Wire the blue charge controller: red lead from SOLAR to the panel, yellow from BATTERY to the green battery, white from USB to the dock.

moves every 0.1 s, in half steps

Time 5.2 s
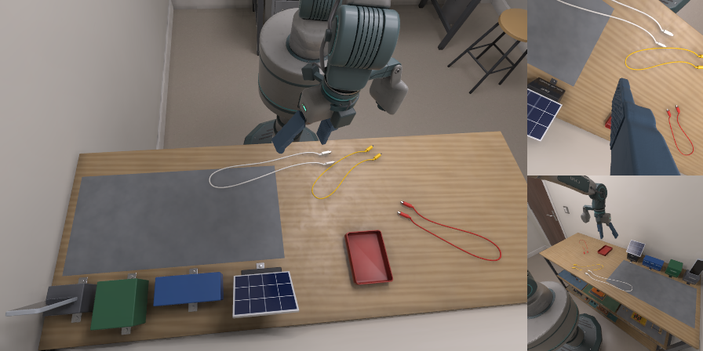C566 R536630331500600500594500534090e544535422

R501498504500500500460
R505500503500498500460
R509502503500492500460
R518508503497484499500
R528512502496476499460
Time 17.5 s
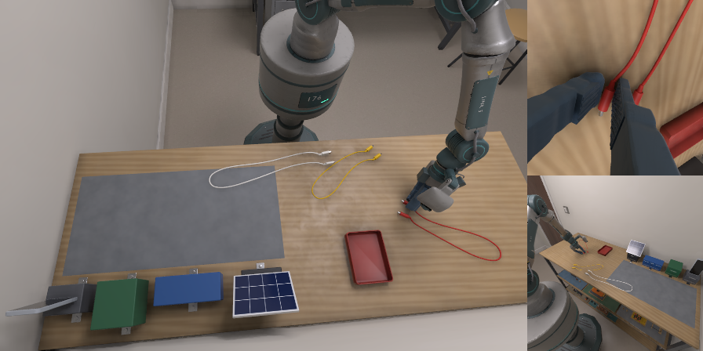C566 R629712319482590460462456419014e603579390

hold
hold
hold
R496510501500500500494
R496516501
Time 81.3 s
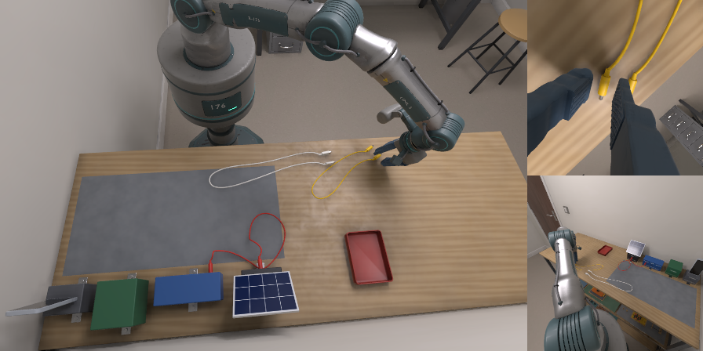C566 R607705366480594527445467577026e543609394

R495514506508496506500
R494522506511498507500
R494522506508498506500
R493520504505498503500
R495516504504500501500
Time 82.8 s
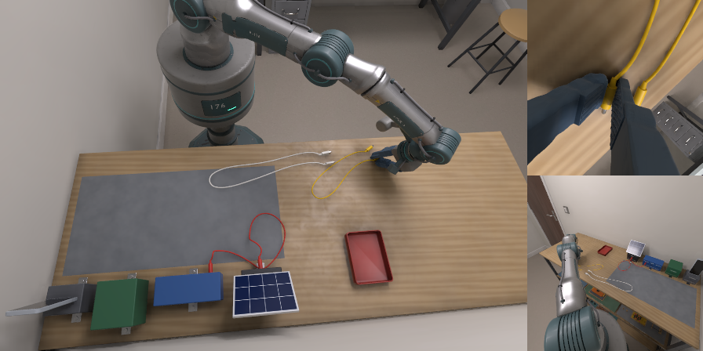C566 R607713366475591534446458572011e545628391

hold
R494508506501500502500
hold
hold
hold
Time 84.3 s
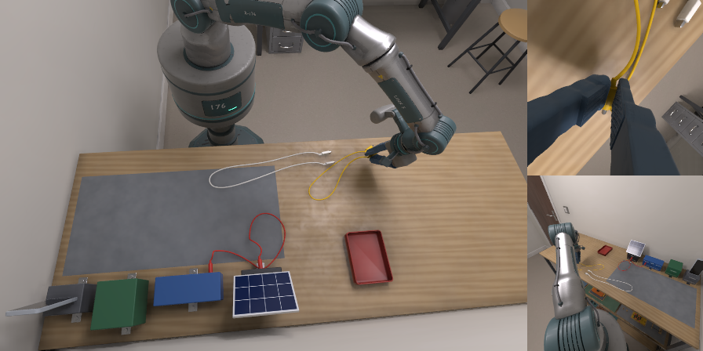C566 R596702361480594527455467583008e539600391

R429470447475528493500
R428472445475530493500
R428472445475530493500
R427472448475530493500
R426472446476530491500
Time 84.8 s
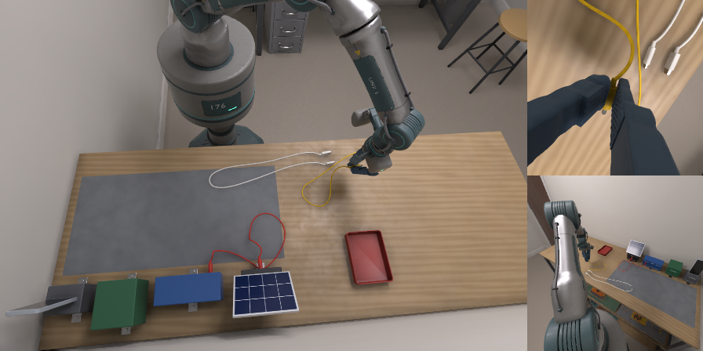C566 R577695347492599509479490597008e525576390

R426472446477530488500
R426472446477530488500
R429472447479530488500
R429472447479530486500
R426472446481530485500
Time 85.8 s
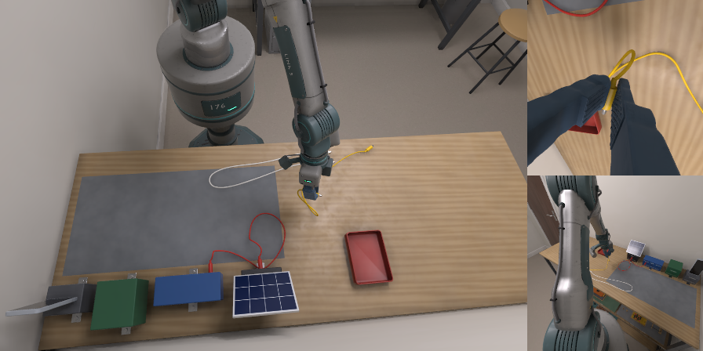C566 R540682318516595473535520591008e495553391

R414484454491532486500
R405488459496534489500
R401494464500534494500
R395496466503534495500
R395498466503534495500
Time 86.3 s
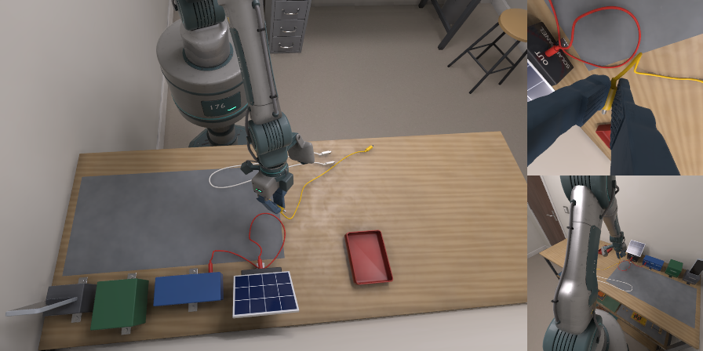C566 R515681307514593467563517576008e482550388

R393498467503536495500
R394498469503536497500
R394498469503534497500
R395498468501534497500
R395498468501536496500
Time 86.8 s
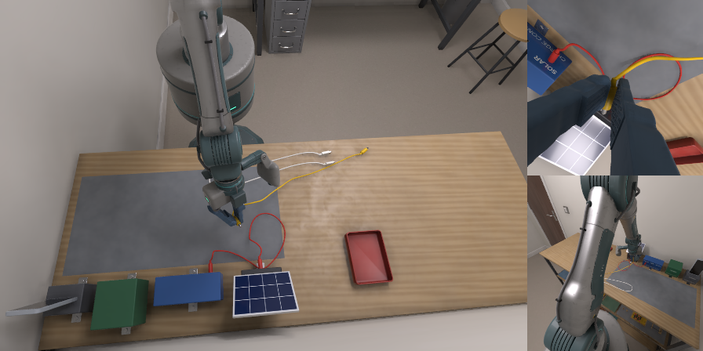C566 R487681297508594466584512553008e471550384

R395498468501536496500
R395498466499536496500
R395498468499534496500
R395498468499534496500
R395498468501534496500
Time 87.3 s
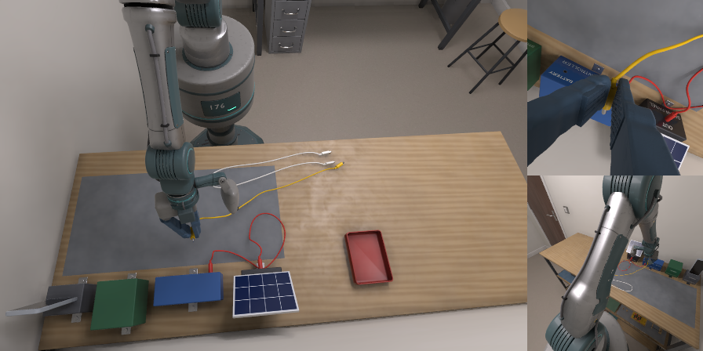C566 R460681288502594465597507524007e459553379

R402498462505530496500
R408500456509524495500
R419502448517516495500
R427504441525508494500
R436506436532502494500
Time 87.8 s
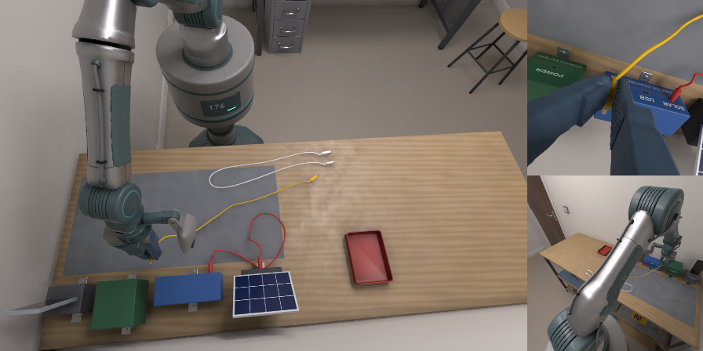C566 R437682274503598480600499509007e448564368

R442508437532500494500
R454512441527498493500
R467518450520498496500
R482524464512500498500
R495526478
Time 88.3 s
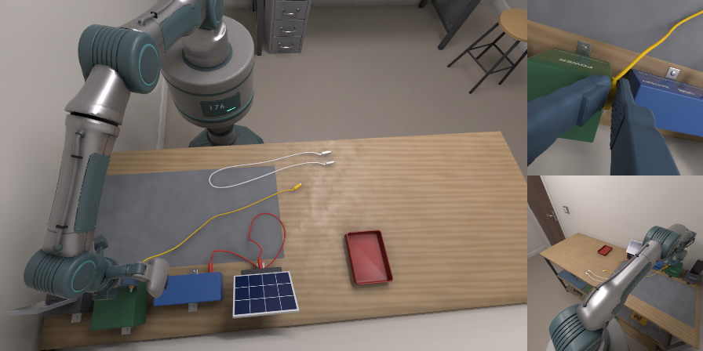C566 R428688260507600501599493508007e440595351

R501524491500500500500
R504518499
R503512501
R503506501
hold
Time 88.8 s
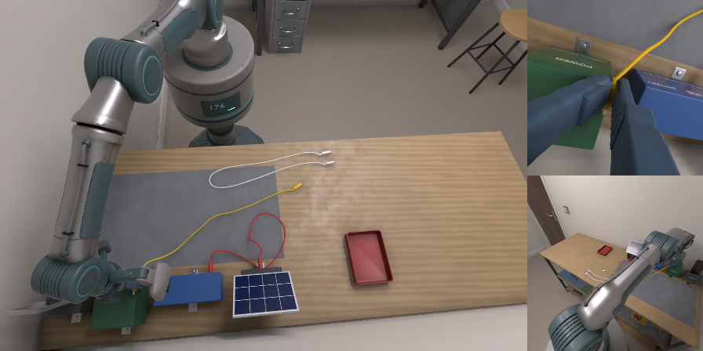C566 R428691260507600500599493508007e440600350

hold
R501498502
hold
hold
hold
R501496504
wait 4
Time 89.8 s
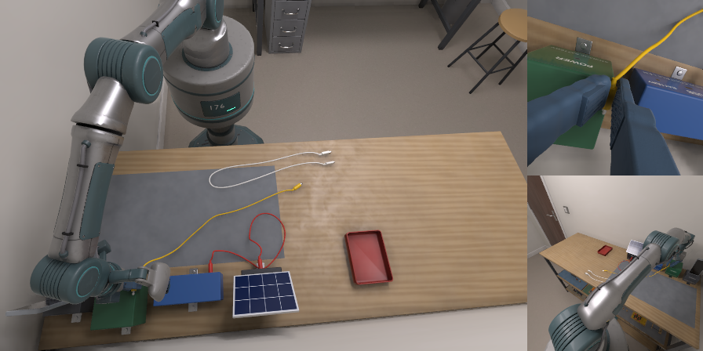C566 R428691259507600500599493508007e440600350

R501498504500500500504
R503502503
R503506503
R503508503
hold
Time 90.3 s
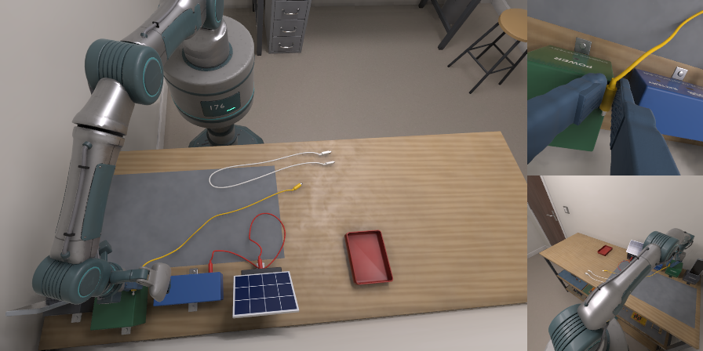C566 R428692259507600500599493508012e440601349

R504504505
R504506505
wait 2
R504506505500500500494
R504506505500500500494
R504506505501500497494
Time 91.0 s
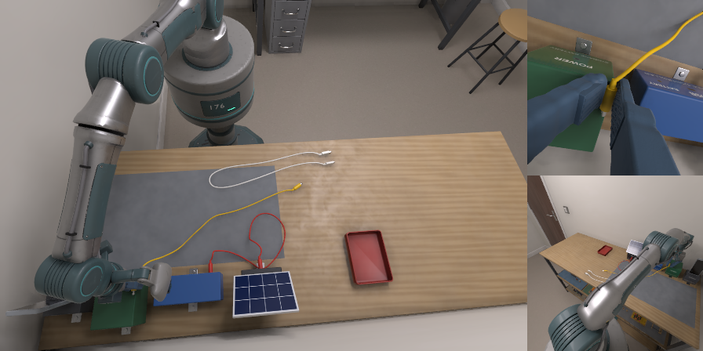C566 R428693259506600500599494509011e440600349

R504504505501500497500
hold
hold
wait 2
R504498505
R504490507
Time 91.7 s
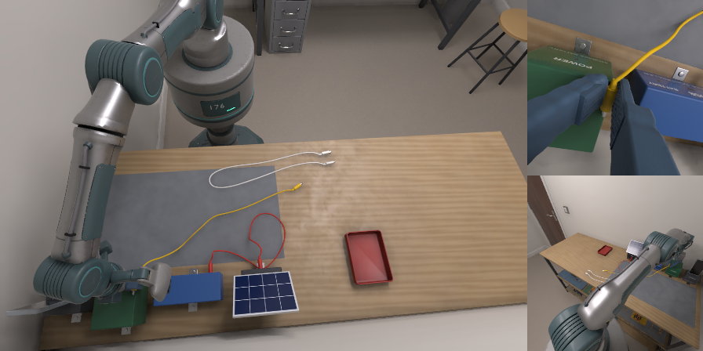C566 R428693259507600500599493509010e440601349

R507478517497500499500
R512470530495500497500
R520472550492500496500
R529482564492500494500
R536500568496500493500
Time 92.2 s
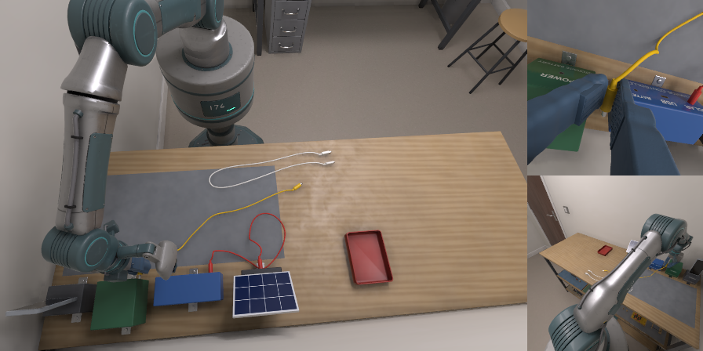C566 R433688270511599495599490509010e441583357

R541518563499498492500
R544538545505498494500
R543546528508500498500
R536550514510500499500
R529548505508500499500
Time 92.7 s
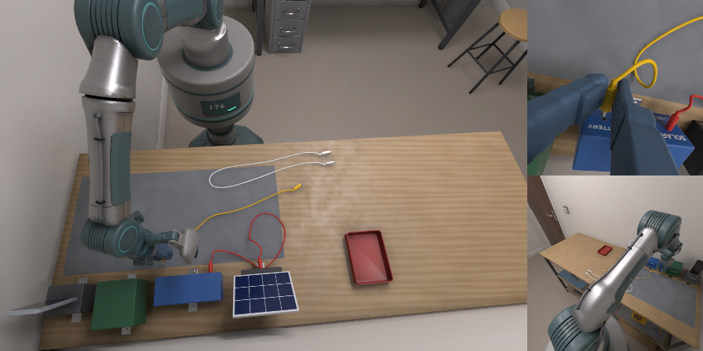C566 R443699278514599500599486509010e445581357

R516538499
R509528495502500499500
R504518492
R503510495
R502504499
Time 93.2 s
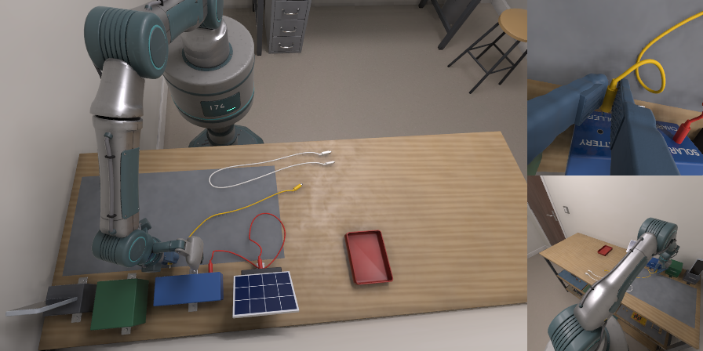C566 R444706276514599502599486509010e445588353

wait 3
R501496502
hold
R503496503
hold
hold
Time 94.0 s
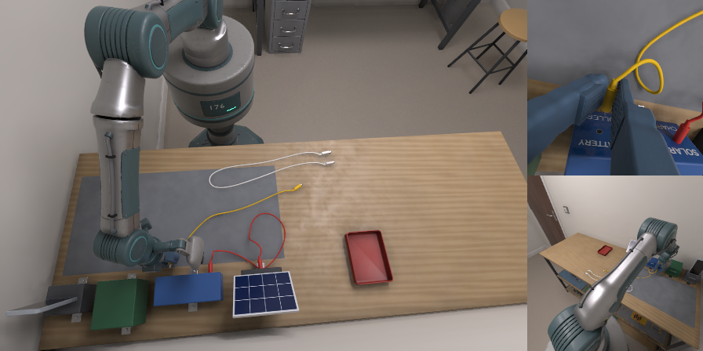C566 R445706277514599502599486509010e446588354

hold
R503496501
R501496497
R503496495
R503496495501500502500
R505496494
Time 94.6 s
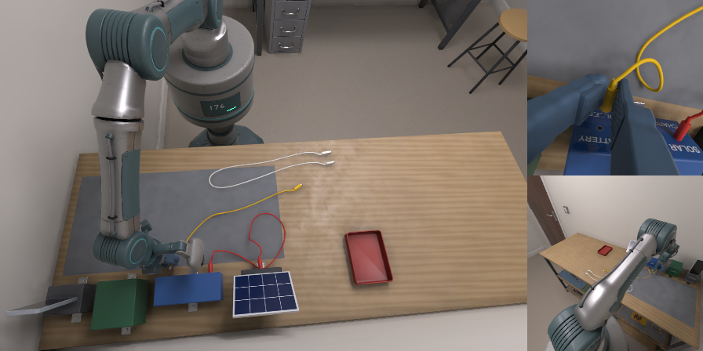C566 R445706275514599502599486509010e446589353

R504498492
R501498491
R501498491
R501496491
R504496492
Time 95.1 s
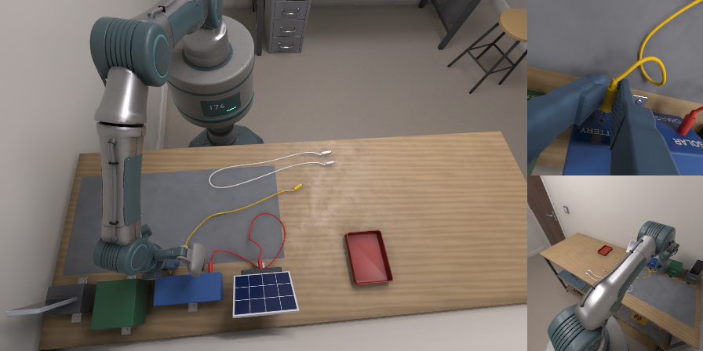C566 R445706272514599502599486509010e446591352

R501496491
R501498491
R501498491
R503496491
R503496489
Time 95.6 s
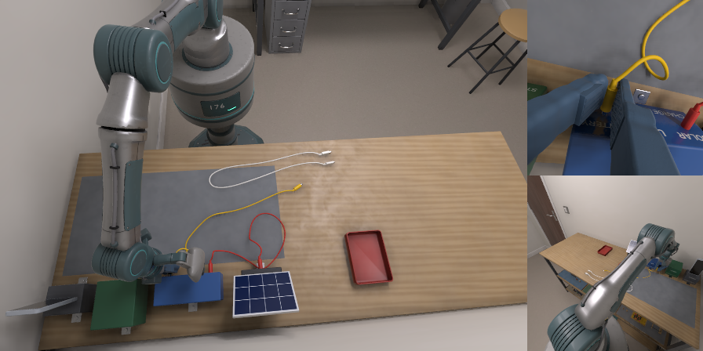C566 R446706270514599503599486508010e446594351

R504496486
R503496484
R502496480
R502496480
R501498502500500500500
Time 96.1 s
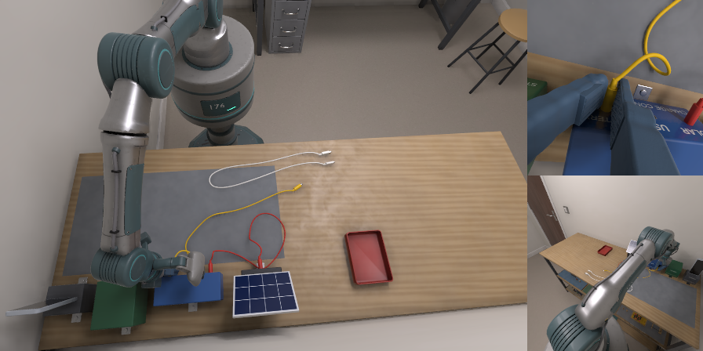C566 R446706268514599504599486508010e446598349

R501496502498500501500
hold
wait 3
R503494501
R502494499
R503494497
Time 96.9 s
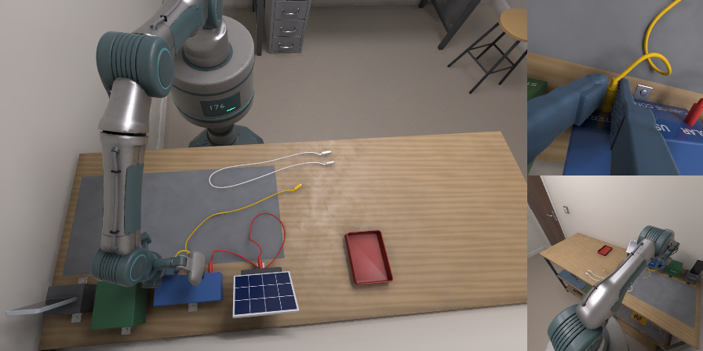C566 R446706268514599504599486508010e447596350

hold
hold
R503494501
R502494506
hold
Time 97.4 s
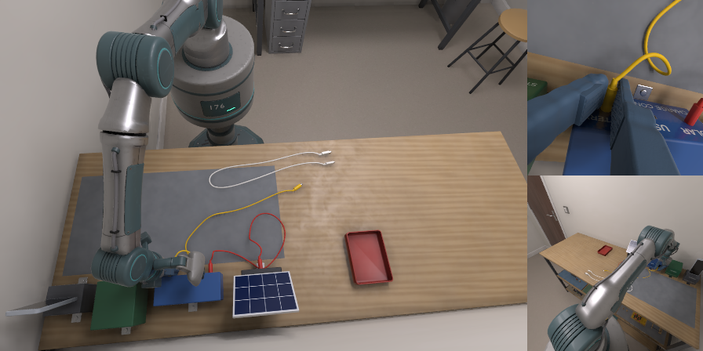C566 R446706268513599503599486508010e447596350

hold
R502494508
hold
hold
R501496504
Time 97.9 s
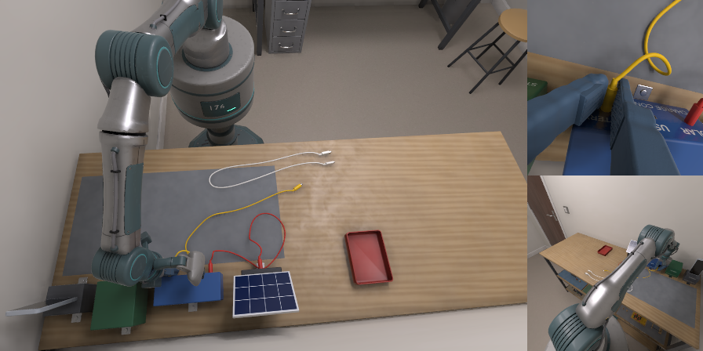C566 R446706268513599503599486508010e447595350

hold
hold
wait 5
R501496504500500500516
hold
hold
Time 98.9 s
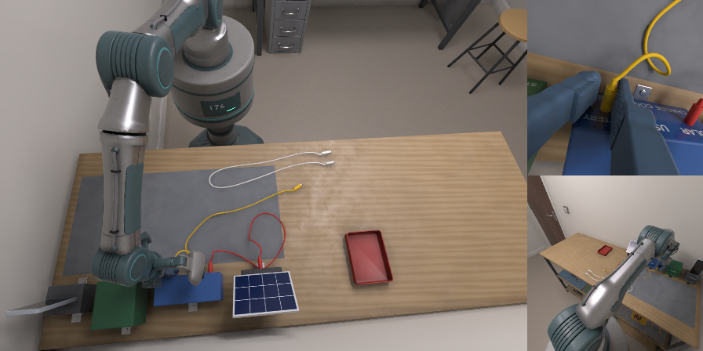C566 R446706268514599503599486508026e446596350

R501498502
hold
R501496504
R502494506498500501500
R502492508
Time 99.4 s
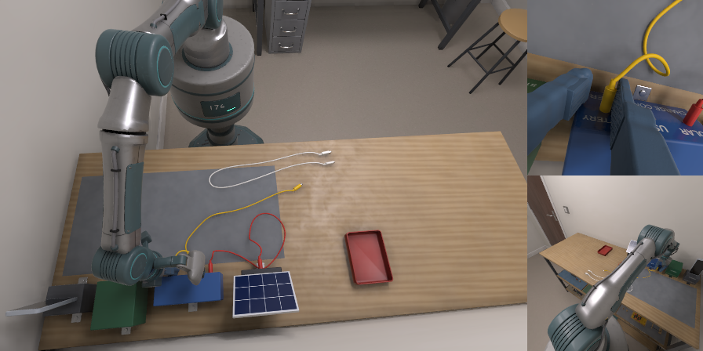C566 R446706269513599503599486508026e447595350

R504488505
R504480505
R502468506
R499452517
R498438532
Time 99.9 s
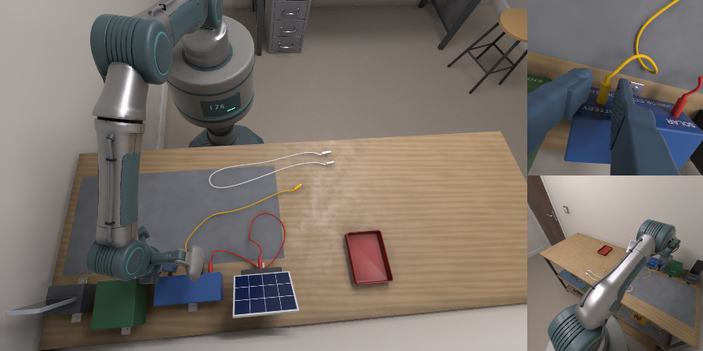C566 R446698271513599502599486509026e447590352

R499432551500498500500
R500434565500496500500
R509446568497490499500
R524460562496480499500
R539476551496472499500
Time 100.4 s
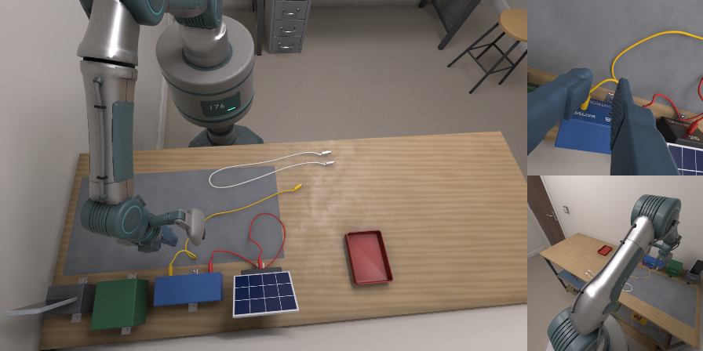C566 R449685286514599501597487519026e448569364

R551488542494466500500
R556494539492464501500
R558496538492462501500
R556496539492462501500
R556496539492462501500
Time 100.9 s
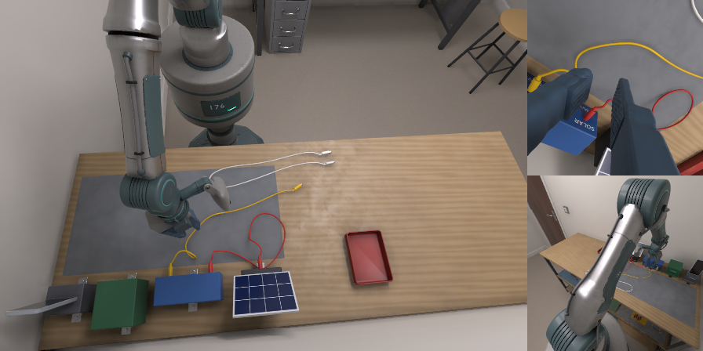C566 R463684296513599497585490551026e455561371

R558496538489462499500
R558496538490462501500
R558496538492462501500
R558496538492462501500
R556498539492462501500
